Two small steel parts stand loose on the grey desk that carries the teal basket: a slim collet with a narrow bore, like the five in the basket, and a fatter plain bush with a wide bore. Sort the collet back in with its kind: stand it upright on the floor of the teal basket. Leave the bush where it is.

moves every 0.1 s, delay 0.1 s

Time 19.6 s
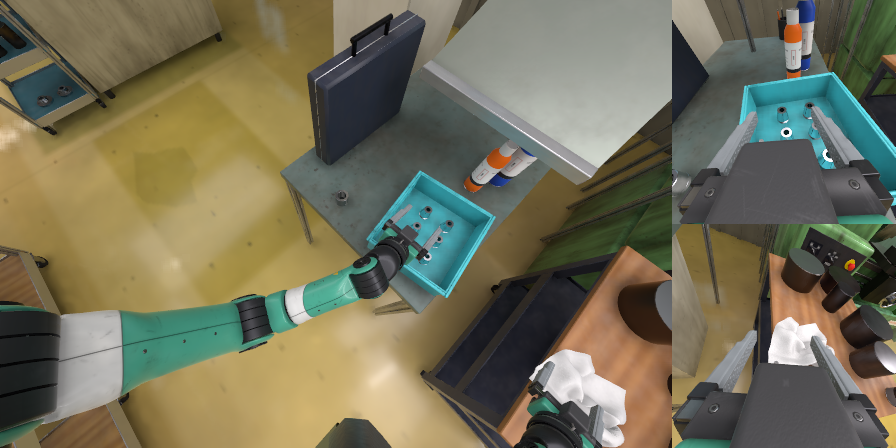C569 R626651217577554533554471421080e523627173 L557643308563542565572500430080e462624247

L488484488503500497500
hold
hold
hold
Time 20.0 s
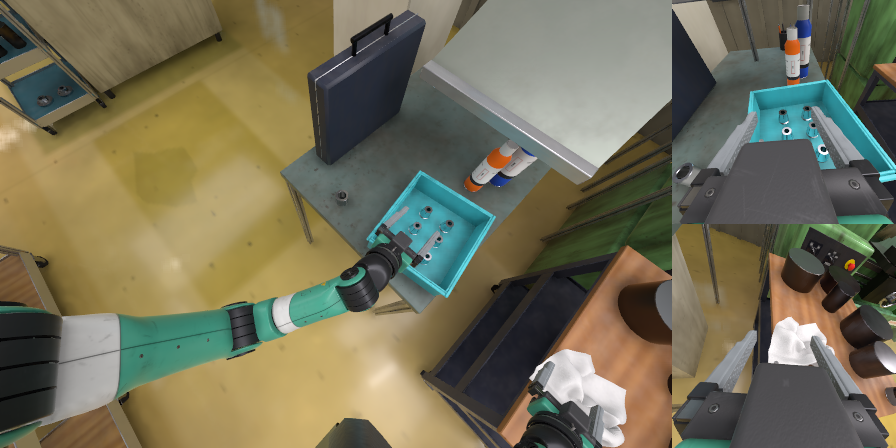C569 R626650217577554533554471421080e523627173 L553637304565538566572500430080e457626244

hold
hold
hold
hold
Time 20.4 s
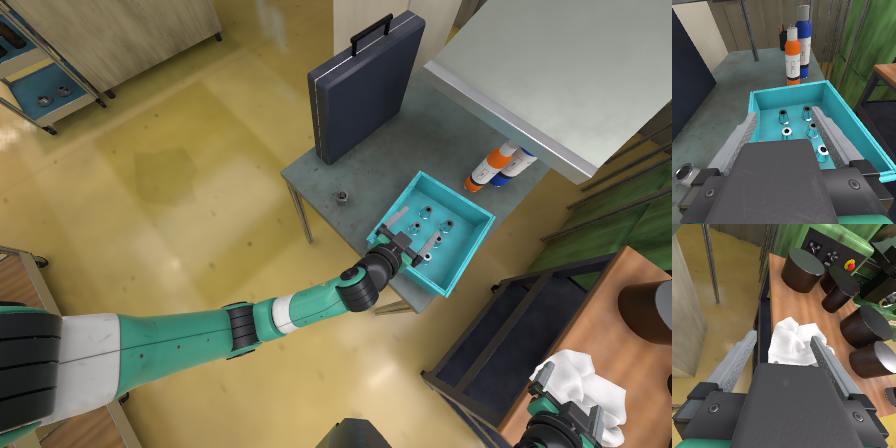C569 R626650217577554533554471421080e523627173 L553637304565537567572500430080e457626244

hold
hold
hold
hold
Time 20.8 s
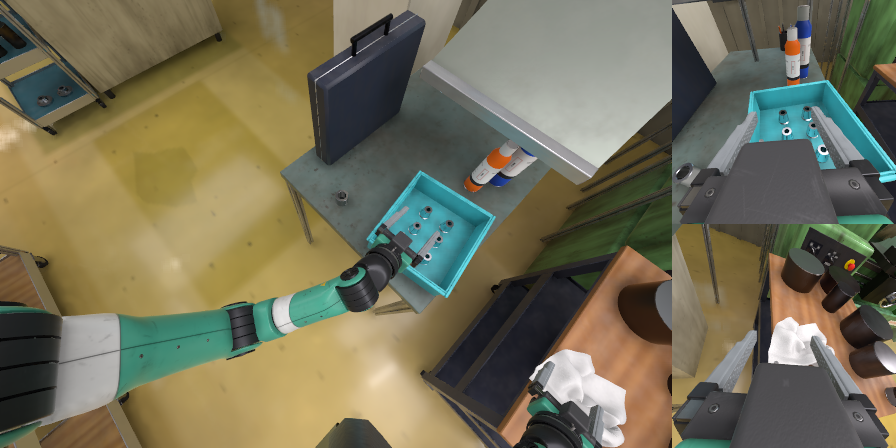C569 R626651217577554533554471421080e522627173 L553637304565537567572500430080e457626244

done
